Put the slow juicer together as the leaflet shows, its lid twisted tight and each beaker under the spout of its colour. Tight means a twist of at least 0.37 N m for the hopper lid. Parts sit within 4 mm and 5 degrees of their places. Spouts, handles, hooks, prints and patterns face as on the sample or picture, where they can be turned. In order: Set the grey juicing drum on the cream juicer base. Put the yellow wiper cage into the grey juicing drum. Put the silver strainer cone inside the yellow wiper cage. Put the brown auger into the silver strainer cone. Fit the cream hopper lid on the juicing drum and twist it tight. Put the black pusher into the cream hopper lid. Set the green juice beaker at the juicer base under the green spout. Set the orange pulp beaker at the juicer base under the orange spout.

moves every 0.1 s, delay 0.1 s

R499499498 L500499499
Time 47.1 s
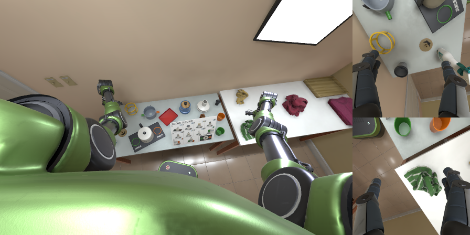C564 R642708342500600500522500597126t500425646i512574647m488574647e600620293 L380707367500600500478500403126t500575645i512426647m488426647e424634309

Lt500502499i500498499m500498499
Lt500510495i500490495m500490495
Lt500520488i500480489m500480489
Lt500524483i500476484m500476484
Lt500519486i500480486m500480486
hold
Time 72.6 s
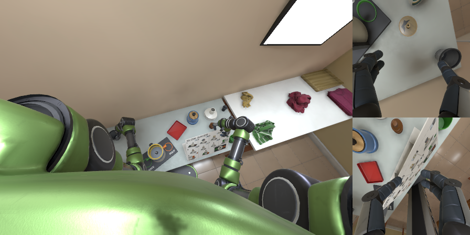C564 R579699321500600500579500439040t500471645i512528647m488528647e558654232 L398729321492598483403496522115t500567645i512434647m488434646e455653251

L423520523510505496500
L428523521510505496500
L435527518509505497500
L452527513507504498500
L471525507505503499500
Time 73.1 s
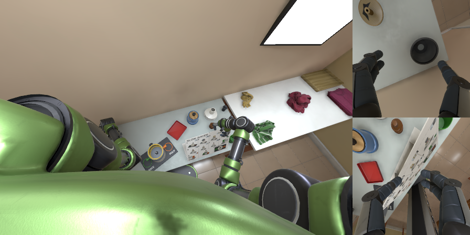C564 R579699321500600500579500439040t500471645i512528647m488528647e558654232 L364740331499600496404500530115t500567645i512434647m488434646e437652273

L488517503503502499500
L497508501
hold
hold
hold
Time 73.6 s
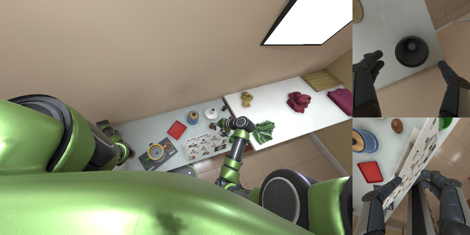C564 R579699321500600500579500439040t500471645i512528647m488528647e558654232 L359745333500600500405500532115t500567645i512434647m488434646e432650276

L500506499t500497500i500503500m500503500
L499513499t500495500i500505500m500506500
L499521499t500495500i500505500
L499525499i500502500m500502500
L500524499t500493501i500506501m500505501
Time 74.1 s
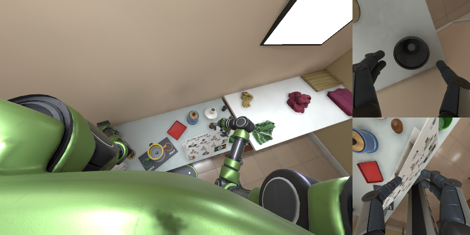C564 R579699321500600500579500439040t500471645i512528647m488528647e558654232 L358749333500600500405500532106t500562645i512438647m488439646e430649278

L500519499t500499500i500501500m500501500
L501511499i500501500
L501505499
hold
Lt500496500i500504500m500504500
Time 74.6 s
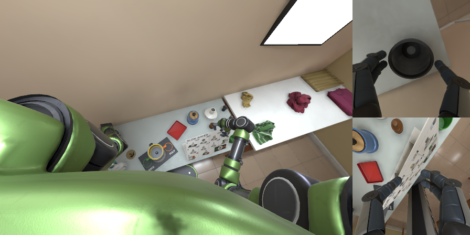C564 R579699321500600500579500439040t500471645i512528647m488528647e558654232 L358757333500600500405500532102t500560646i512441647m488441647e425647282

Lt500488500i500511500m500512500
Lt500488500i500511500m500512500
Lt500488500i500511500m500512500
Lt500498500i500501500m500502500
Lt500492501i500504501m500506501
Lt500487501i500509501m500510501
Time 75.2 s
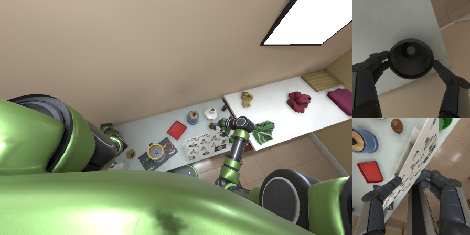C564 R579699321500600500579500439040t500471645i512528647m488528647e558654232 L358757333500600500405500532088t500552646i512448647m488447646e425647282

Lt500486500m500511500
Lt500486500i500512500m500513500
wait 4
L501498498
hold
hold
L500498499
hold
hold
L500491499
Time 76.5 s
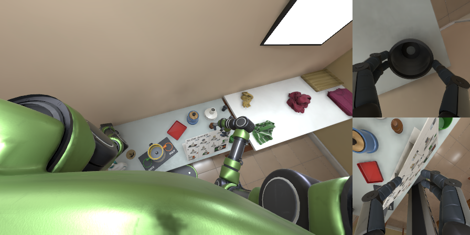C564 R579699321500600500579500439040t500471645i512528647m488528647e558654232 L358757333500600500405500532086t500552646i512448647m488448646e425647282

L501483500
L505469501500499501500
L511457503500498501500
L528452505500497501500
L544455508500497500500
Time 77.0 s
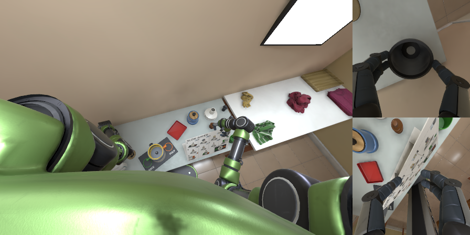C564 R579699321500600500579500439040t500471645i512528647m488528647e558654232 L360746333499600500405499530086t500552646i512448647m488448646e432650277

L559462510500497499500
L566468511500497499500
L571474511
L572478511500498499500
L572479511
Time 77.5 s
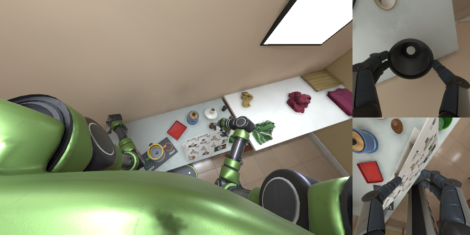C564 R579699321500600500579500439040t500471645i512528647m488528647e558654232 L386731338499600499404500526086t500552646i512448647m488448646e447654264

L572480511
L573481511500499499500
L572482510
L568483510500499499500
L561485509
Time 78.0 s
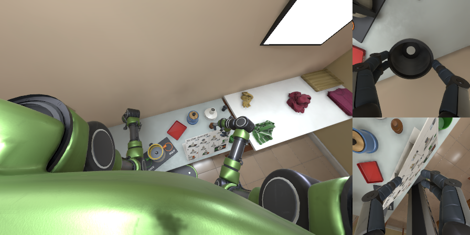C564 R579699321500600500579500439040t500471645i512528647m488528647e558654232 L417723343499600499403500525086t500552646i512448647m488448646e452654256

L547488507501499499500
L532492505
L517495503
hold
L502499500
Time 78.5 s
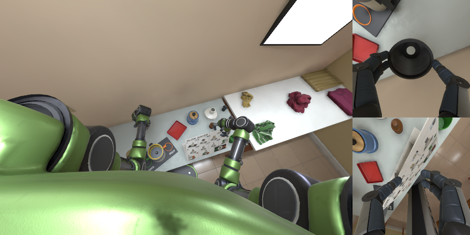C564 R578699321500600500579500439040t500471645i512528647m488528647e558654232 L434719346500600500403500524086t500552646i512448647m488448646e451654255

hold
hold
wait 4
B500498503
B499494511
L500499499 B499487522
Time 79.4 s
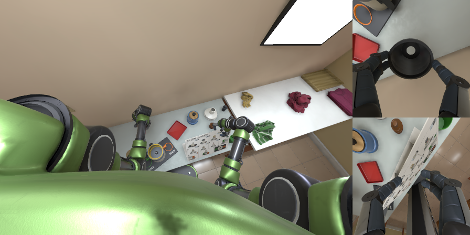C564 R579699321500600500579500439040t500471645i512528647m488528647e558654232 L434719346500600500403500524086t500552646i512448647m488448646e451654255

B499479534
B499472545
B498467555
B498462563
B498458569
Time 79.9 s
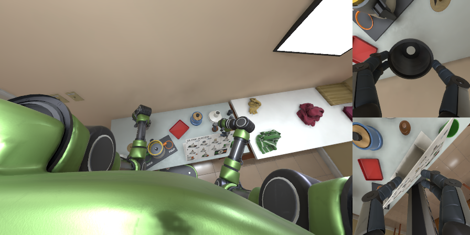C564 R579699321500600500579500439040t500471645i512528647m488528647e560654232 L434719346500600500403500524086t500552646i512448647m488448646e453654254

B499456574
B499454577
B499453579
B499453578
B499455575
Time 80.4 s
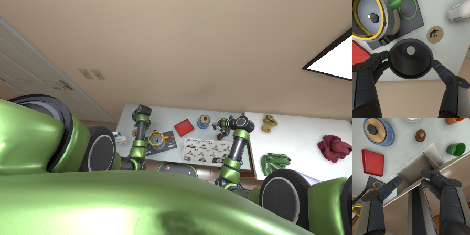C564 R579699321500600500579500439040t500471645i512528647m488528647e560654233 L434719346500600500403500524086t500552646i512448647m488448646e453654254

B499458570
B499462564
B498466557
B498472548
B499478537
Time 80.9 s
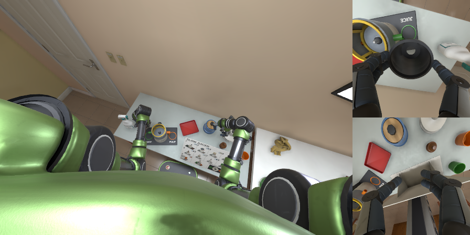C564 R578699321500600500579500439040t500471645i512528647m488528647e557654232 L433719346500600500403500524086t500552646i512448647m488448646e450654256

B499485525
B499492514
hold
hold
hold
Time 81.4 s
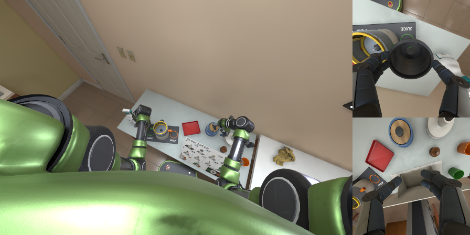C564 R578699321500600500579500439040t500471645i512528647m488528647e557654232 L433719346500600500403500524086t500552646i512448647m488448646e450654256

hold
hold
hold
L504492499
L508485499500499500500
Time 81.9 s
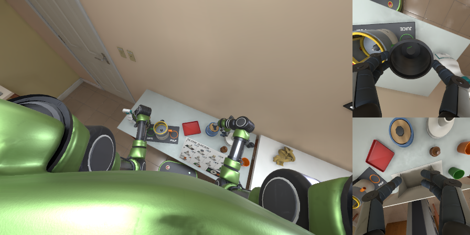C564 R578699321500600500579500439040t500471645i512528647m488528647e558654232 L434719346500600500403500524086t500552646i512448647m488448646e451654256

L518473498500499501500
L529466497500498501500
L546470494500499500500
L560481492
L565494490499501499500
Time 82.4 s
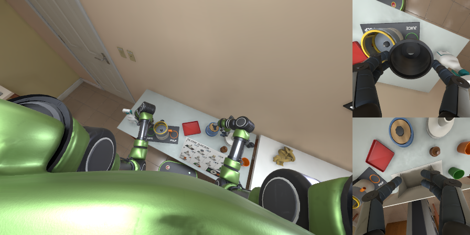C564 R579699321500600500579500439040t500471645i512528647m488528647e558654232 L446708345499600501403499522086t500552646i512448647m488448646e451654255

L561503491499502499500
L547507492
L533506494
L517503496
L507501498
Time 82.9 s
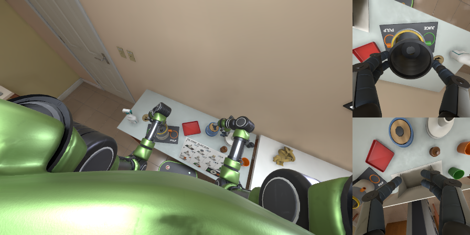C564 R578699321500600500579500439040t500471645i512528647m488528647e557654232 L466709342499600500403499524086t500552646i512448647m488448646e451654258

hold
hold
hold
L498501500500501500500
L497504501
L497508501
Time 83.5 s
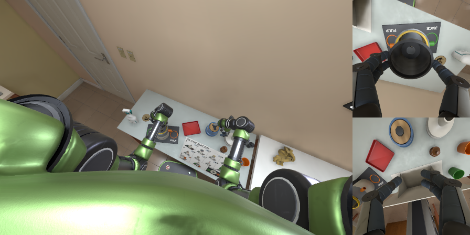C564 R578699321500600500579500439040t500471645i512528647m488528647e558654232 L468710342500600500403500524086t500552646i512448647m488448646e451654258

L499513500
L500521499501500500500
L500528499
L500533499
L500533499
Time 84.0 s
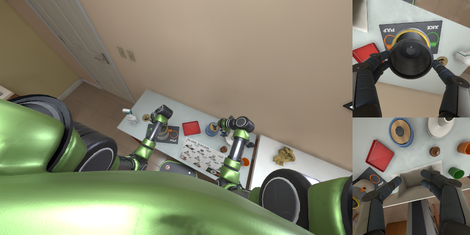C564 R578699321500600500579500439040t500471645i512528647m488528647e558654232 L468717342500600500403500525086t500552646i512448647m488448646e451654259

L500528499
L499522499
L499516499
L499511499
L500506499
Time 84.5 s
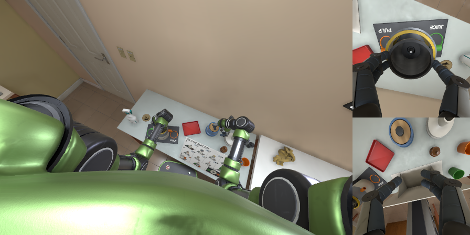C564 R578699321500600500579500439040t500471645i512528647m488528647e558654232 L468729342500600500403500525086t500552646i512448647m488448646e452654260

hold
hold
hold
Lt500493500i500505500m500506500
Lt500499500i500500501m500500501
Lt500501500i500498500m500498500
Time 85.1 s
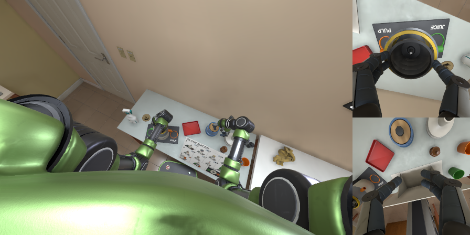C564 R578699321500600500579500439040t500471645i512528647m488528647e558654232 L468730343500600500403500525087t500552645i512448646m488448646e452654261

Lt500503500i500497500m500497500
Lt500504500i500496500m500497500
Lt500507500i500493500m500494500
Li500492500
Li500493500
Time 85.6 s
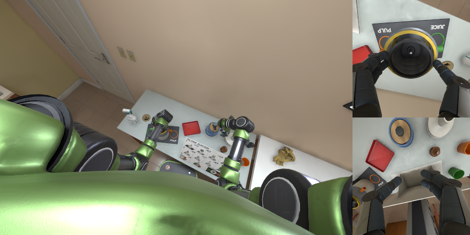C564 R578699321500600500579500439040t500471645i512528647m488528647e558654232 L468730343500600500403500525096t500557646i512444647m488443647e452654261

Li500499500m500499500
hold
R502502498 L500496499i500502500
R506507495 L500490499
R515517490499500499500 L498479499
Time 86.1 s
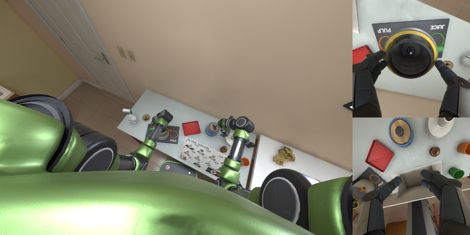C564 R579699321500600500579500439040t500471645i512528647m488528647e558654232 L468730342500600500403500525103t500560646i512440647m488440647e452654260

R526529484 L495466498
R536540478498500498500 L485459494500501500500
R543548474498500498500 L470460489500503500500
R545553473498500497500 L454467484500504500500
R545556472498500497500 L441476480499505500500
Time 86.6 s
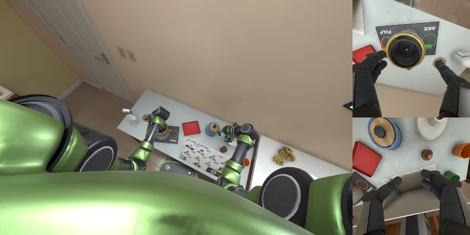C564 R594717312502600498579497439040t500471645i512528647m488528647e557654232 L459714340500600500404500527103t500560646i512440647m488440647e449654252

R541556474498500497500 L434484478499505500500
R536555477498501497500 L432490477500506500500
R527548483499501497500 L434493477500505501500
R516537489 L439495479501505501500
R507523494500500498500 L450497482501504502500
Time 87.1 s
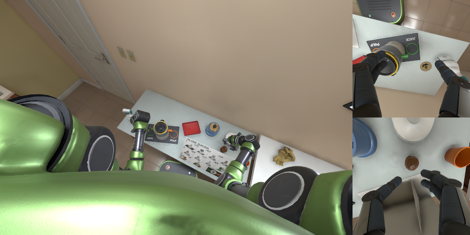C564 R608738304505600495578493438040t500471645i512528647m488528647e561654237 L434710331501600499406502534103t500560646i512440647m488440647e451652240

L464498486
R500503499 L478499491
L489500495
hold
hold
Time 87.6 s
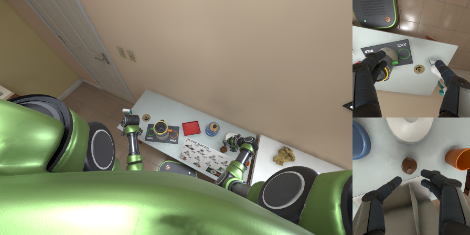C564 R610742303506600495578492438040t500471645i512528647m488528647e563654238 L421709327500600500407500537103t500560646i512440647m488440647e456651236

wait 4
R499499500
hold
hold
hold
R500508499500496500500t500504500i500496500m500496500
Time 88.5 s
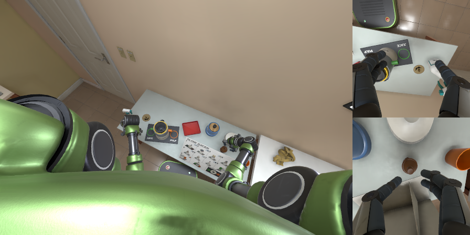C564 R609742303506600495578492438040t500471645i512528647m488528647e563654238 L421709327500600500407500537103t500560646i512440647m488440647e456651236

R499517499500492500500t500505500i500495500m500495500
R499526498500491500500t500505500i500495500m500495500
R499529499500493500500t500502500i500499500m500499500
R500527499500496500500t500505499i500496499m500496499
R499523499t500502500i500499500m500499500
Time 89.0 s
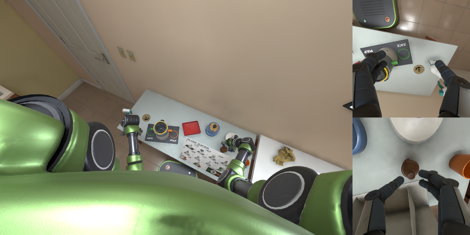C564 R609753303507600496584492446029t500477645i512523646m488523646e567653243 L421709327500600500407500537103t500560646i512440647m488440647e456651236

R499514499t500506498i500495499m500495499
Rt500499500i500500501m500500501
R500501499
Rt500502501i500497500m500497500
Rt500503501i500495500m500495500
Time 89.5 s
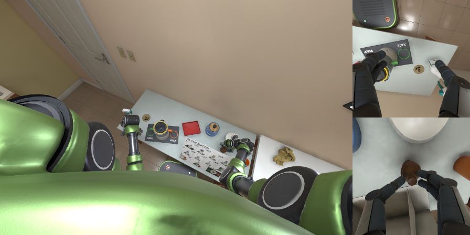C564 R609756303507600496584492447025t500479645i512521647m488521647e569653245 L421709327500600500407500537103t500560646i512440647m488440647e456651236

Ri500494500m500494500
Rt500505500i500495500m500495500
Rt500505500i500495500m500495500
Rt500505500i500495500m500495500
Rt500499500i500495500m500495500
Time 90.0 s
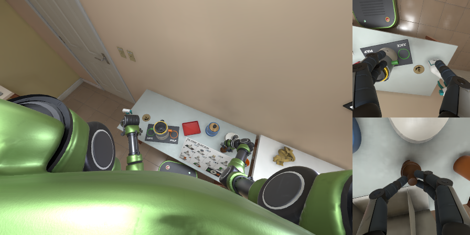C564 R609756303507600496584492447013t500484646i512514647m488514647e569653244 L421709327500600500407500537103t500560646i512440647m488440647e456651236

Rt500502499i500499499m500498499
Rt500506497i500497498m500496498
Rt500512496i500495497m500494497
Rt500513495i500492497m500492497
Rt500511496
hold
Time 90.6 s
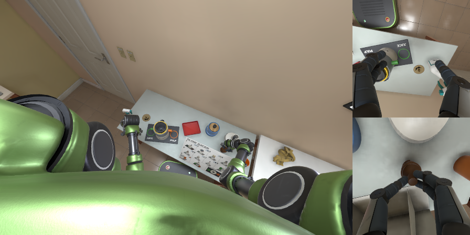C564 R609756303507600496584492447010t500486645i512513646m488513647e569653244 L421709327500600500407500537103t500560646i512440647m488440647e456651236

hold
R500492499
R499482500
R496466502
R490453504500499500500
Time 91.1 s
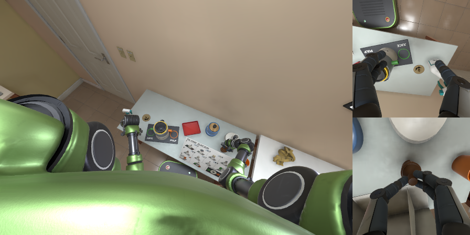C564 R609751303507600496584492447010t500486645i512513646m488513647e566653242 L421709327500600500407500537103t500560646i512440647m488440647e456651236

R475447509
R459448515
R444456521500498500500
R436463524
R431470525
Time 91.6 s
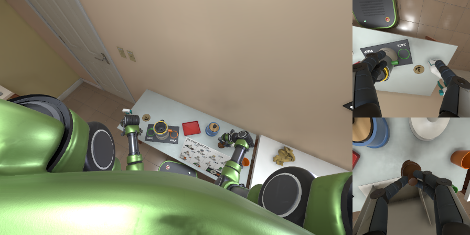C564 R594732309507600496585491448010t500486645i512513646m488513647e559654234 L421709327500600500407500537103t500560646i512440647m488440647e456651236

R430473525500499501500
R429476524
R428478524500499501500
R427479524
R427479524
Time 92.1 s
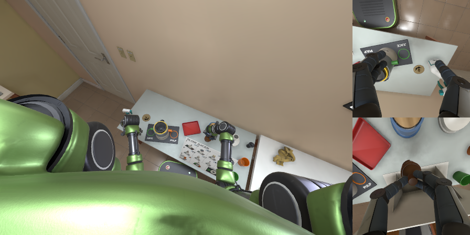C564 R564721320508600495586491450010t500486645i512513646m488513647e558654230 L421709327500600500407500537103t500560646i512440647m488440647e456651236

R427479524501500500500
R427480524
R426481522
R426481521
R425482519
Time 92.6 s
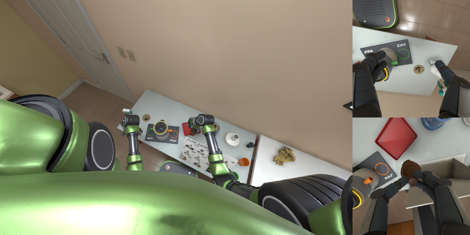C564 R532713330509600495586490450010t500486645i512513646m488513647e558654238 L421709327500600500407500537103t500560646i512440647m488440647e456651236

R424482517500501501500
R424484515500502501500
R424485514
R423488513500502501500 L500499499
R424491512500502501500
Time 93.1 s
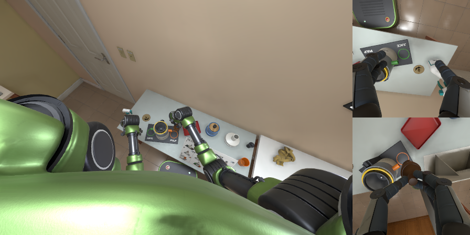C564 R496706338508600495585490448010t500486645i512513646m488513647e547651256 L421709327500600500407500537103t500560646i512440647m488440647e456651236

R427496511500502501500
R434500510501502501500
R450502507501502501500
R466501504
R483500501t500509497m500491497
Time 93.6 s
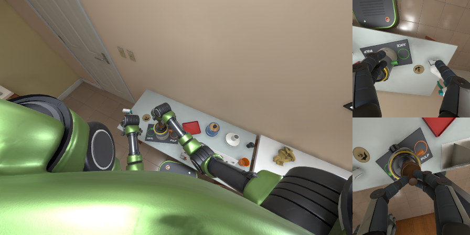C564 R471706342508600495583490446010t500486645i512513646m488513647e535645266 L421709327500600500407500537103t500560646i512440647m488440647e457651236

hold
hold
hold
hold
hold
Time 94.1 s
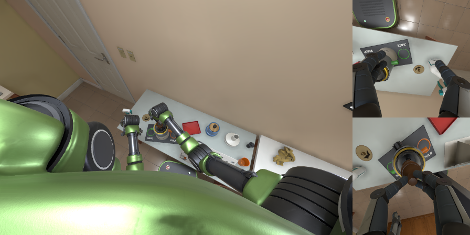C564 R468706343507600495583491445010t500486645i512512646m488512647e532643268 L421709327500600500407500537103t500560646i512440647m488440647e457651236

hold
R502499499
hold
hold
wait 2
R501501498500500501500
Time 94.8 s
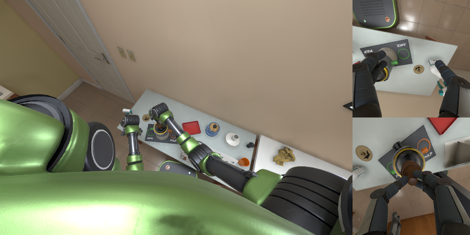C564 R468706343507600495583491445010t500486645i512512646m488512647e533643268 L421709327500600500407500537103t500560646i512440647m488440647e457651236

R500503498
R501510498499501502500
R500517499
R501528499
R501535499
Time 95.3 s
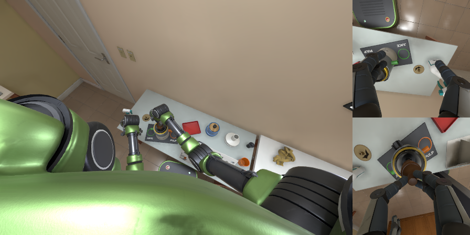C564 R468711343505600494583492445010t500486645i512512646m488512647e533643268 L421709327500600500407500537103t500560646i512440647m488440647e457651236

R501534498
R500528499501500500500
R500521499
R501516499
R501514499
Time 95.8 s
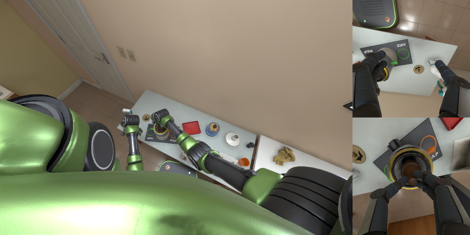C564 R468724342506600494583492445010t500486645i512512646m488512647e531642270 L421709327500600500407500537103t500560646i512440647m488440647e457651236

R501512499
R501508499
hold
hold
hold
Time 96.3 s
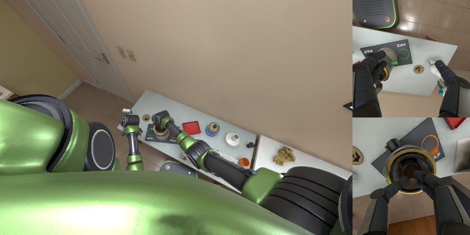C564 R468728342505600494583492445010t500486645i512512646m488512647e530641272 L421709327500600500407500537103t500560646i512440647m488440647e457651236

Rt500507497i500494498m500494497
Rt500503499i500498499m500498499
Rt500499500i500501500m500501500
Rt500498500i500502500m500502500
Rt500497500i500503500m500503500
Rt500496500i500504500m500504500
Rt500493500i500507500m500508500
Rt500495500m500506500
hold
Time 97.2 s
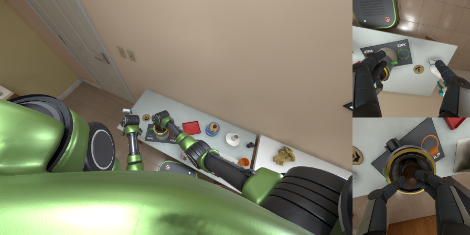C564 R469728342506600494583492445020t500480646i512517647m488518647e530641272 L421709327500600500407500537103t500560646i512440647m488440647e457651236

hold
R500498499
R500492499
R501483499
R502468499
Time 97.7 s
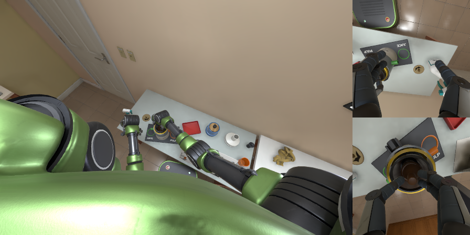C564 R468727342506600494583492445027t500477646i512521647m488522647e530641272 L421709327500600500407500537103t500560646i512440647m488440647e457651236

R506456499499501500500t500496500i500504500m500504500
R521453499498503500500t500488500i500513500m500512500
R539458498498507500500t500480500i500520500m500520500
R558471496498511500500t500482500i500518500m500518500
R570483495498514501500t500489500
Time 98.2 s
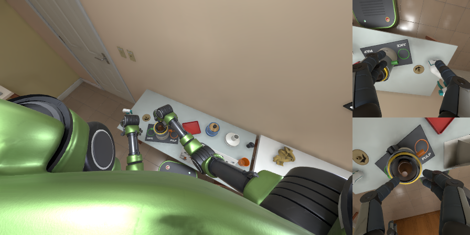C564 R479709342504600492579492439061t500460646i512538647m488538647e539647264 L422709327500600500407500537103t500560646i512440647m488440647e457651236

R577494494498516500500
R579501493499516500500
R578505492499517500500
R578507492499517499500
R578508492500517499500
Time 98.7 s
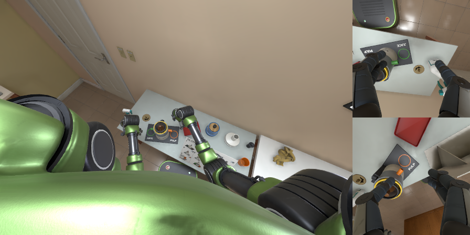C564 R509708340501599490564492424070t500456646i512543647m488543647e551651253 L421709327500600500407500537103t500560646i512440647m488440647e456651236

R578509492500517499500
R578510492500517499500
R577510492500518499500
R577510492501518498500
R577511492501518498500
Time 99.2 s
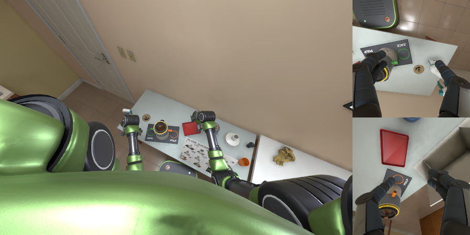C564 R546713337499599490539491408070t500456646i512543647m488543647e558654240 L421709327500600500407500537103t500560646i512440647m488440647e456651236

R578511492501518498500
R578511492501519498500
R578511492501519498500
R577512491501518498500
R577512491501518498500
